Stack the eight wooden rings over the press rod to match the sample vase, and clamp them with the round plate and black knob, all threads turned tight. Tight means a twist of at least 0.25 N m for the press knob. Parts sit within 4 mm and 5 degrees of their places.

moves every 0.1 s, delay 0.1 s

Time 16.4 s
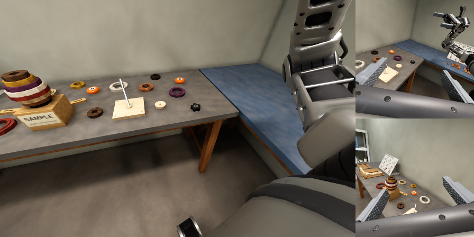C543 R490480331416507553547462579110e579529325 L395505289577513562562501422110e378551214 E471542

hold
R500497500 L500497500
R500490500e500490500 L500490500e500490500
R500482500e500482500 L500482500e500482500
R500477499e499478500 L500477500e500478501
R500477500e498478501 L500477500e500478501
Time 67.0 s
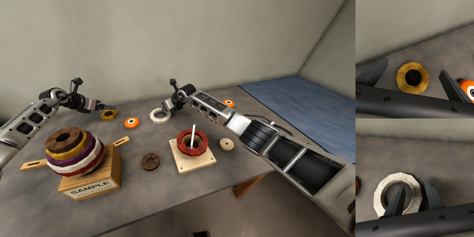C543 R487608386455572553576500565040e557569302 L408600383527568568593500463105e396565273 E494543

R500510500
R500503500
hold
R500500500500500500469
hold
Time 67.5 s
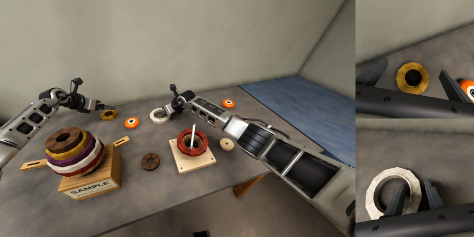C543 R487613386455572553576500565040e556570301 L408600383527568568593500463105e396565273 E494543

hold
hold
R501497500
R502484498500499500500
R503468495500497500500
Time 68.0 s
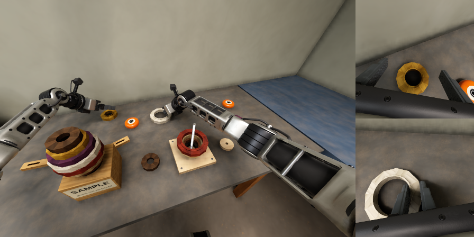C543 R487612386455572552576500565021e556570301 L408600383527568568593500463105e396565273 E494543

R508459487500495500500
R514457478500494500500
R518458473500494501500
R519460471499494501500
R520461470499494500500
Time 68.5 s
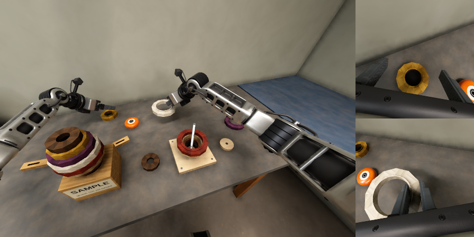C543 R493590376450572549570499572021e570567301 L408600383527568568593500463105e396565273 E494543

R521462468499494500500
R523465466499494500500
R524468465500493500500
R525473462500493500500
R527480460499493500500
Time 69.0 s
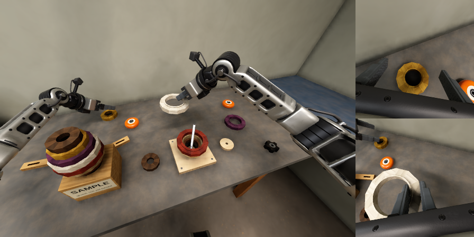C543 R506570357445572543561499579021e588561297 L408600383527568568593500463105e396565273 E494543

R528490458499493500500e535499476
R528499458499494500500e535501471
R524504464499495500500
R518503474499496500500
R509502486
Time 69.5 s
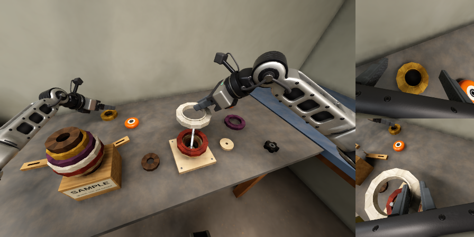C543 R520567336441572536552499585021e606560284 L408600383527568568593500463105e395565273 E494543

hold
hold
R500500500
R500502499
R498512497500502500500
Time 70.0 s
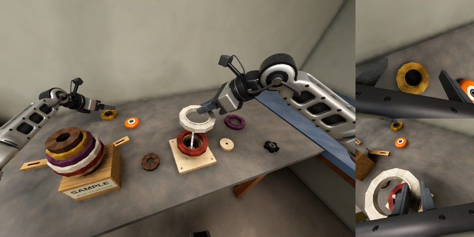C543 R521568333441572535551500586021e609559281 L408600383527568568593500463105e396565273 E494543

R496525496500503500500
R497535496500503500500
R498540498
R499536499
R500528499
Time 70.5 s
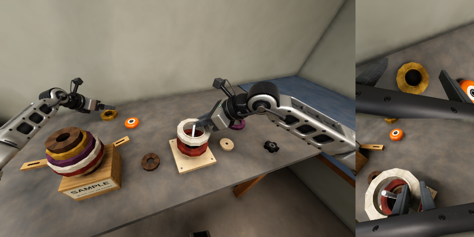C543 R519584332442573537554500584022e610564276 L408600383527568568593500463105e395565273 E494543

R501519500
R500512500
R500507500
R500505500
hold
